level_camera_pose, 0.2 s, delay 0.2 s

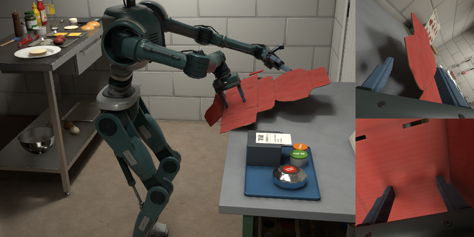R 221 737 1797, 37 93 -6, -91 38 16, 70. L 474 647 2002, 37 7 -92, -67 -67 -32, 70. Base. Camera 757, -2 41 91, 100 4 0
R555684699537593494409538516070 L618662751537507408433433468070 B500500500

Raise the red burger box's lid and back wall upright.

R555685699541591493410542515070 L616662737538507408433433468070
